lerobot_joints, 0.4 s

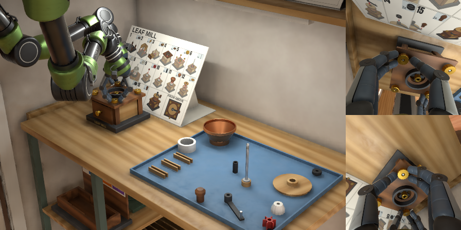R joints -39 19 83 -31 -96 -103, 498 66 123, -12 10 -99, -72 68 15, 21, tips 0 -21 144, 12 17 145, -12 17 145. L joints 1 21 78 37 -94 101, 608 176 123, -1 5 -100, 14 -99 -5, 24, tips 0 23 144, 12 -19 146, -12 -19 146. Torso joints 783. Base. Camera -571 -1283 880, 64 63 -44, 70 -72 -3
{"right_j1.pos": -38.7, "right_j2.pos": 18.6, "right_j3.pos": 83.4, "right_j4.pos": -31.2, "right_j5.pos": -96.2, "right_j6.pos": -103.2, "right_grip.pos": 17, "right_thumb_x.pos": 0.0, "right_thumb_y.pos": -21.3, "right_thumb_z.pos": 144.0, "right_index_x.pos": 11.5, "right_index_y.pos": 17.0, "right_index_z.pos": 144.6, "right_middle_x.pos": -11.5, "right_middle_y.pos": 16.8, "right_middle_z.pos": 145.3, "left_j1.pos": 1.5, "left_j2.pos": 21.4, "left_j3.pos": 78.4, "left_j4.pos": 37.0, "left_j5.pos": -93.8, "left_j6.pos": 101.2, "left_grip.pos": 19, "left_thumb_x.pos": 0.0, "left_thumb_y.pos": 22.8, "left_thumb_z.pos": 144.3, "left_index_x.pos": 11.5, "left_index_y.pos": -18.7, "left_index_z.pos": 146.3, "left_middle_x.pos": -11.5, "left_middle_y.pos": -18.7, "left_middle_z.pos": 146.0, "t1.pos": 783.2, "forward.pos": 0.0, "left.pos": 0.0, "turn_left.pos": 0.0}

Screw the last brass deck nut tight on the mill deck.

{"right_j1.pos": -35.6, "right_j2.pos": 14.0, "right_j3.pos": 89.9, "right_j4.pos": -8.3, "right_j5.pos": -72.9, "right_j6.pos": -164.2, "right_grip.pos": 19, "right_thumb_x.pos": 0.0, "right_thumb_y.pos": -24.7, "right_thumb_z.pos": 145.1, "right_index_x.pos": 11.5, "right_index_y.pos": 16.1, "right_index_z.pos": 146.5, "right_middle_x.pos": -11.5, "right_middle_y.pos": 14.8, "right_middle_z.pos": 146.3, "left_j1.pos": -3.1, "left_j2.pos": 13.5, "left_j3.pos": 89.5, "left_j4.pos": 10.1, "left_j5.pos": -66.3, "left_j6.pos": 164.1, "left_grip.pos": 19, "left_thumb_x.pos": 0.0, "left_thumb_y.pos": 23.9, "left_thumb_z.pos": 145.6, "left_index_x.pos": 11.5, "left_index_y.pos": -19.6, "left_index_z.pos": 146.3, "left_middle_x.pos": -11.5, "left_middle_y.pos": -19.7, "left_middle_z.pos": 147.0, "t1.pos": 783.3, "forward.pos": -0.1, "left.pos": 0.0, "turn_left.pos": 0.0}
